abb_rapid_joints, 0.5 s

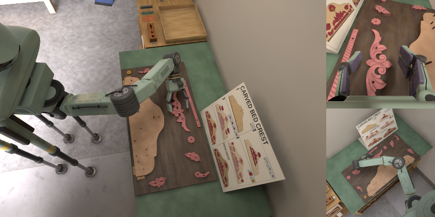R joints 14 115 -112 86 -96 113 129, 789 60 69, 19 -77 -61, -94 -32 12, 82. Torso joints 577. Base. Camera 692 -415 1004, 2 45 -90, 100 2 3
MoveAbsJ [13.9,114.8,-111.5,86.0,-96.4,112.6,129.2], vmax, fine, tool0;
g_MoveTo 81.9;
Set_torso [576.5];
Set_base [0.0,0.0,0.0];

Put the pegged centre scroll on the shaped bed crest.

MoveAbsJ [13.8,112.8,-112.8,86.6,-97.5,111.3,130.9], vmax, fine, tool0;
